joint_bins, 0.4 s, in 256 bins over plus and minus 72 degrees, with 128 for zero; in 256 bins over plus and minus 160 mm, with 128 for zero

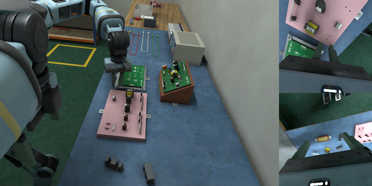R joints 125 47 -69 137 -67 103 -86, 317 -181 221, 0 0 -100, 0 100 0, 110. L joints 129 65 -114 125 -94 77 -12, 406 301 43, 0 0 -100, -95 -31 0, 22. Torso joints 393. Base. Camera 499 -446 545, 2 81 -59, 99 5 9

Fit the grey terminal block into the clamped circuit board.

129 128 128 128 129 128 128 255 127 110 129 130 128 125 119 51 127 128 128 128
